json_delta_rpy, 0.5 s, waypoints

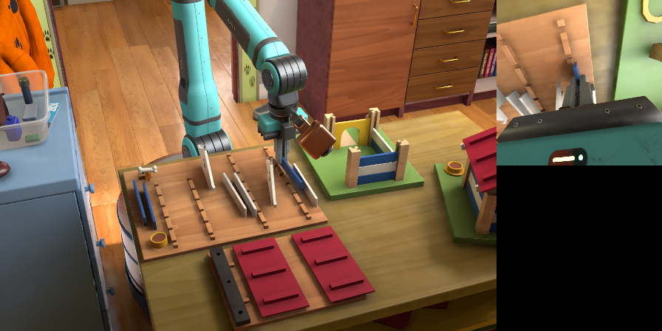R 498 11 43, 0 0 -100, 14 99 0, 5. Camera 1525 -630 839, -73 39 -56, 47 88 -1

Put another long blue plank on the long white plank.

{"arm": {"position": {"x": 12.9, "y": 51.4, "z": 102.2}, "rotation": {"roll": 0.2, "pitch": 0.4, "yaw": -1.0}, "grip": 0.00}}
